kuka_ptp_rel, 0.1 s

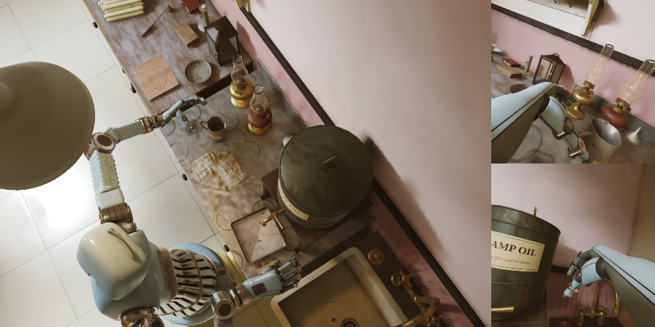R joints 35 56 -25 142 10 -73 84, 517 -111 440, 51 41 -75, 85 -13 51, 36, tips 17 63 127, 25 115 128, 6 115 127, -11 116 122, -28 119 106. L joints -19 78 -28 64 59 37 98, 366 645 139, 68 -58 -45, -66 -75 -1, 108, tips 16 -23 126, 25 -155 127, 7 -155 127, -11 -156 122, -28 -156 103. Torso joints 548. Camera 441 -186 1851, 4 30 -95, 96 -29 -5

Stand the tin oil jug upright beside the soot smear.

R: GRIP(36.1)
L: PTP_REL {A1 0.14, A2 0.09, A3 -0.15, A4 -0.22, A5 -0.14, A6 0.07, A7 0.31}
